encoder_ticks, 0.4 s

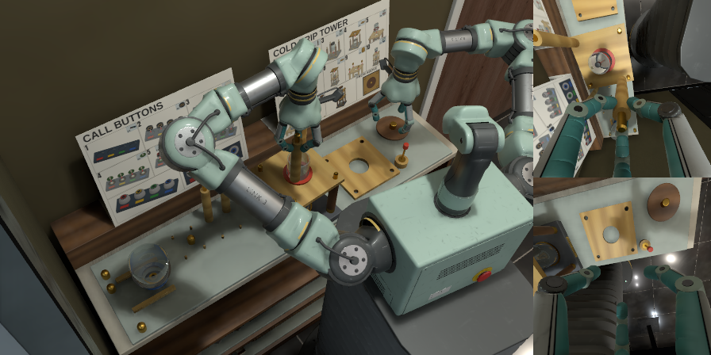R joints 108 39 -92 117 -110 112 -18, 419 -160 264, 0 0 -100, -52 -86 0, 70, tips 0 -43 147, 37 22 146, -37 21 146. L joints 129 40 -92 120 -93 118 -108, 345 165 388, 1 1 -100, -85 -52 -1, 18, tips 0 16 145, 15 -8 145, -15 -9 146. Torso joints 331. Base. Camera -392 571 1345, 56 -25 -79, -41 -91 0
3274,2495,997,3381,792,3322,1848,70,0,-43,147,37,22,146,-37,21,146,3518,2508,1002,3413,995,3388,824,18,0,16,145,15,-8,145,-15,-9,146,331,0,0,2048

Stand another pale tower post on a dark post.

3274,2495,997,3382,792,3322,1849,71,0,-43,147,37,21,146,-38,22,146,3482,2299,1048,3303,1015,3337,954,18,0,-9,130,-17,10,119,18,10,119,331,0,0,2048
